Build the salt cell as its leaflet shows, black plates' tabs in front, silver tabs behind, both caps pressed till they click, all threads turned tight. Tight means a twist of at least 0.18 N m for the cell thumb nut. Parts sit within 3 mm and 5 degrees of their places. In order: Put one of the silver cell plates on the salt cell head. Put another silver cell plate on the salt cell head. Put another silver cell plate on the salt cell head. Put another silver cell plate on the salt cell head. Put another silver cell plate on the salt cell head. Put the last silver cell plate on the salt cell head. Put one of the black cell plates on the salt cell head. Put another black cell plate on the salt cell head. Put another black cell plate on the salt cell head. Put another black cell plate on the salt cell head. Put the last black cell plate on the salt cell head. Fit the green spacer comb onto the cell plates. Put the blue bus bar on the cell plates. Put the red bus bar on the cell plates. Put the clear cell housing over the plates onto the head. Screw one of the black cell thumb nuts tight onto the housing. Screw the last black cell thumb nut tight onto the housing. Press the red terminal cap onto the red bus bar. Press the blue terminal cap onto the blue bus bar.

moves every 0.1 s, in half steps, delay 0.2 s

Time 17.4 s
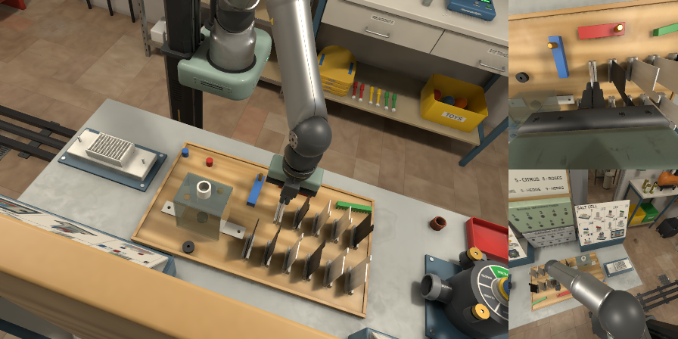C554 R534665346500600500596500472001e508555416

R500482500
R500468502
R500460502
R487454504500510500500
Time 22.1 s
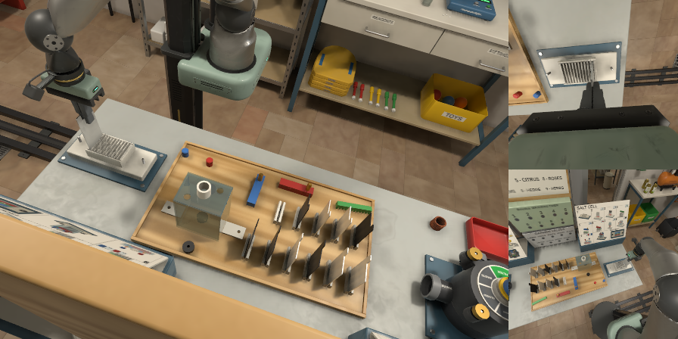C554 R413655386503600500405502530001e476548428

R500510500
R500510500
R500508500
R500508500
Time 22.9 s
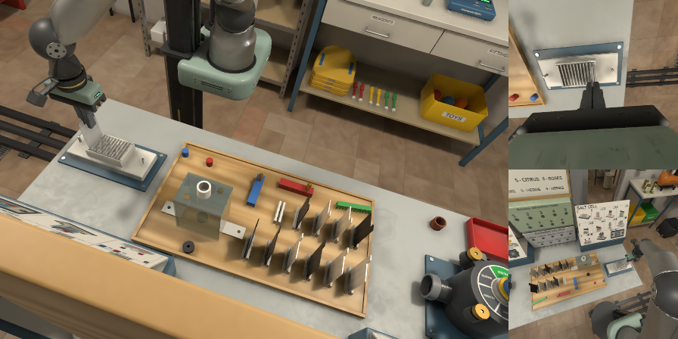C554 R413658387503600500405503530001e475549426

R500500500500500500510
R500500500500500500507
hold
hold
R500494500
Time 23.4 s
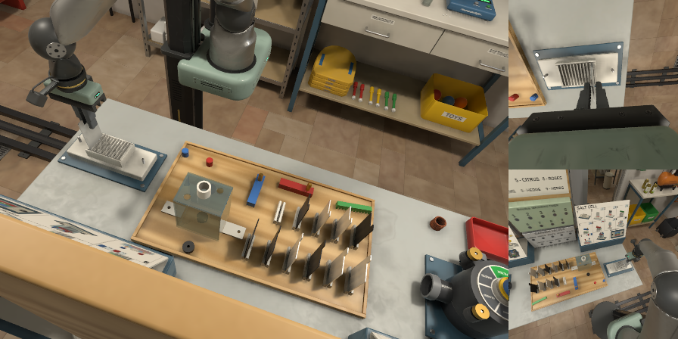C554 R413658387503600500405503530005e475549426

R500482500
R498468500
R498456500
R506448497
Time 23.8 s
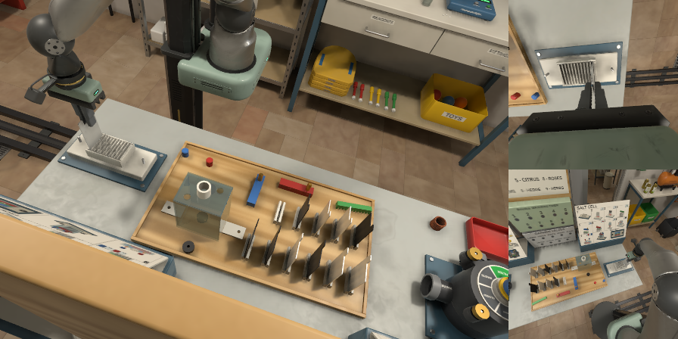C554 R413656386503600500405503530006e476549427

R522440489
R544444476
R566456461
R581470453502500500500
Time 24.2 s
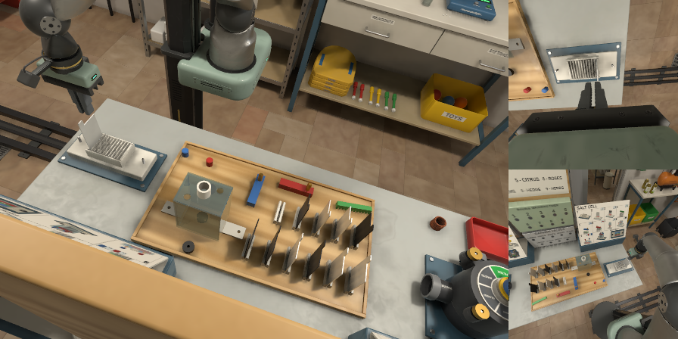C554 R416643385503600500405503530006e479545431

R588482450
R592490448502500498500
R592494448
R590498448502498500500
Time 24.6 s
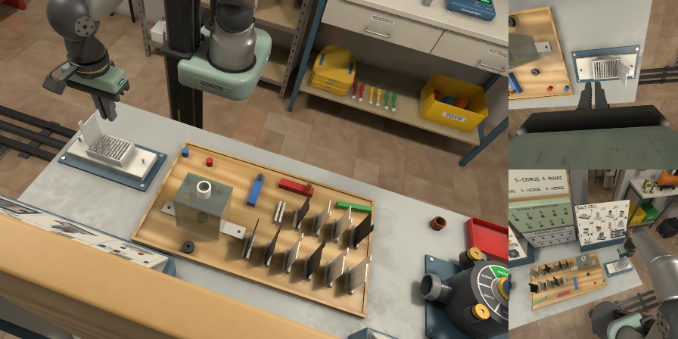C554 R434637374502600501405502530006e488542434

R590500448
R590500448
R590500448
R592500448502500498500
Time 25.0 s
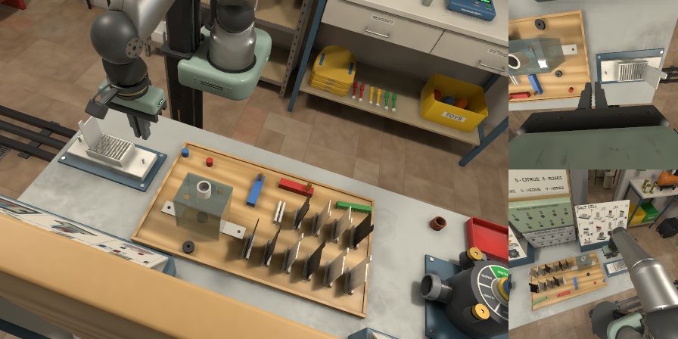C554 R454637362502600502404501529006e495542433

R592500448
R590502448
R590500448500498500500
R590500448
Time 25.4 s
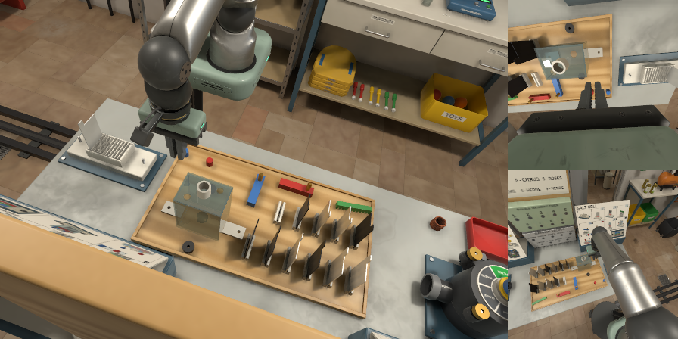C554 R475637351503600503405501530006e503545428

R590500450502500500500
R590500448
R590502448
R588502450
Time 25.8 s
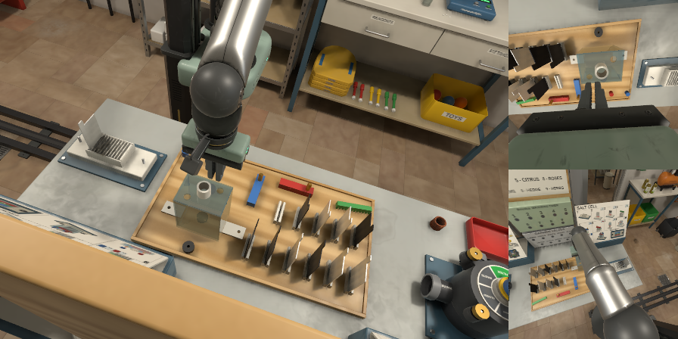C554 R495637339502600505404501529006e510550422

R588502450502498500500
R586508449
R583512453
R577518456
